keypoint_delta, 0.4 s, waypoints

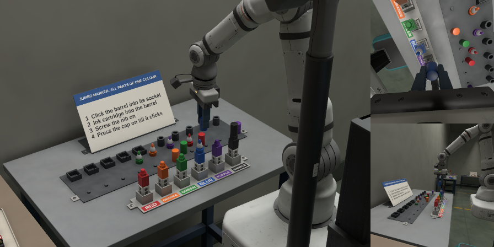R 48 860 1520, 0 100 1, -37 -1 93, 22. Base. Camera 1036, 0 49 87, 100 1 0

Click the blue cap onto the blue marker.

R487502464495501521506501478
